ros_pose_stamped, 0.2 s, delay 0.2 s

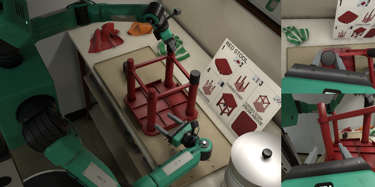R 557 -170 123, -32 95 0, 95 32 0, 71. L 745 94 273, 42 -10 -90, -23 -97 0, 41. Base. Camera -1 -1039 1378, 32 61 -73, 89 -46 0
right_pose: {position: {x: 0.5571, y: -0.1697, z: 0.1230}, orientation: {x: -0.411, y: -0.574, z: -0.413, w: 0.575}}
right_gripper: {position: 0.0710}
left_pose: {position: {x: 0.7452, y: 0.0939, z: 0.2732}, orientation: {x: 0.969, y: -0.111, z: 0.218, w: 0.024}}
left_gripper: {position: 0.0413}
base: {forward: 0.0000, left: 0.0000, turn_left: 0.000}

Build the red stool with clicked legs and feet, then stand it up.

right_pose: {position: {x: 0.5568, y: -0.1697, z: 0.1232}, orientation: {x: -0.411, y: -0.574, z: -0.413, w: 0.575}}
left_pose: {position: {x: 0.7445, y: 0.0937, z: 0.2369}, orientation: {x: 0.969, y: -0.111, z: 0.218, w: 0.024}}
left_gripper: {position: 0.0314}
base: {forward: -0.0001, left: -0.0002, turn_left: 0.000}
